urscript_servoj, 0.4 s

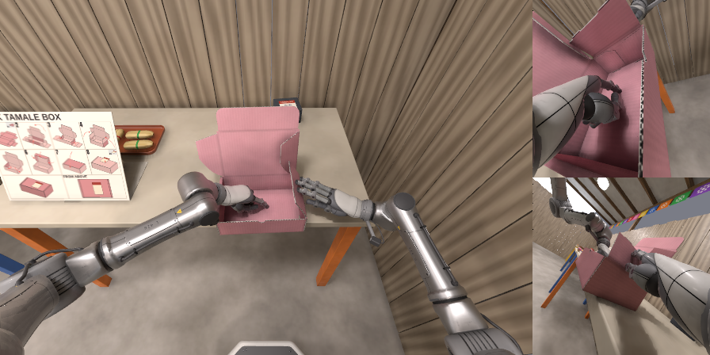R joints 8 26 -7 95 106 -62 -76, 553 -147 814, 23 70 -68, 23 64 73, 42, tips 30 105 101, 28 157 101, 6 170 105, -19 157 106. L joints 27 36 -51 108 44 -51 -1, 560 69 782, 5 -9 -99, -50 86 -11, 0, tips 27 -85 102, 30 -121 131, 5 -44 71, -11 -41 63. Torso joints 762. Base. Head 0 49. Camera 129 0 1458, 66 0 -75, 1 -100 0
servoj([0.1381, 0.4566, -0.1237, 1.6608, 1.8437, -1.0749, -1.3288]) # right
rq_move(151) # right
set_thumb([0.030, 0.105, 0.101]) # right
set_index([0.028, 0.157, 0.101]) # right
set_middle([0.006, 0.170, 0.105]) # right
set_ring([-0.019, 0.157, 0.106]) # right
servoj([0.4707, 0.6307, -0.8926, 1.8851, 0.7675, -0.8844, -0.0138]) # left
rq_move(255) # left
set_thumb([0.027, -0.085, 0.102]) # left
set_index([0.030, -0.121, 0.131]) # left
set_middle([0.005, -0.044, 0.071]) # left
set_ring([-0.011, -0.041, 0.063]) # left
set_torso([0.762])
set_base([0.000, 0.000, 0.0000])
set_head([0.0060, 0.8516])

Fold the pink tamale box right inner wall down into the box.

servoj([0.1583, 0.4344, -0.1536, 1.6187, 1.8102, -1.0628, -1.3496]) # right
rq_move(161) # right
set_thumb([0.031, 0.105, 0.101]) # right
set_index([0.030, 0.153, 0.107]) # right
set_middle([0.006, 0.165, 0.111]) # right
set_ring([-0.020, 0.157, 0.106]) # right
servoj([0.4885, 0.6170, -0.9138, 1.8621, 0.7610, -0.9229, -0.0064]) # left
set_thumb([0.027, -0.086, 0.102]) # left
set_index([0.034, -0.115, 0.132]) # left
set_middle([0.005, -0.044, 0.070]) # left
set_torso([0.761])
set_base([0.000, 0.000, -0.0002])
